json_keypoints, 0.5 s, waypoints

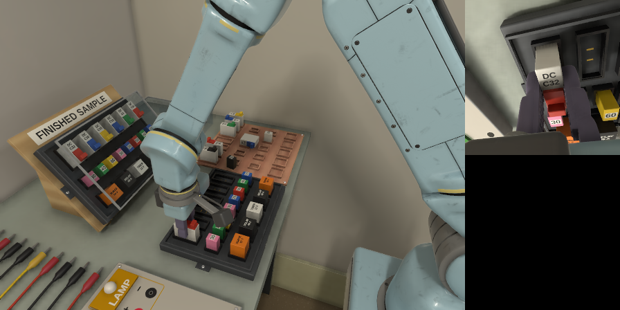R 494 9 900, 0 -1 -100, 2 -100 1, 17. Base. Camera 265 350 1351, 30 -77 -57, -93 -37 1
{"arm": {"points": [494.3, 10.0, 1019.9, 493.7, 27.7, 899.8, 494.4, -9.0, 900.0]}, "base": [0.0, 0.0, 0.000]}

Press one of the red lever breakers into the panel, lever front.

{"arm": {"points": [495.6, 10.5, 1021.9, 493.9, 36.0, 901.8, 494.9, -15.7, 902.0]}, "base": [0.0, 0.1, 0.000]}
